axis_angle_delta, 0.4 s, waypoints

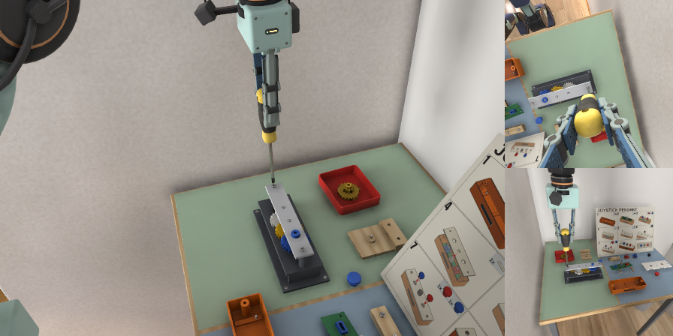R 509 350 252, 0 1 -100, 0 100 1, 31. Base. Camera 362 -263 652, 14 76 -64, 97 -24 -7

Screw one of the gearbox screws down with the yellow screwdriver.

position: 0.0 -0.2 0.1; rotation: 0.00 -0.01 1.00 49.6; gripper: 2.5
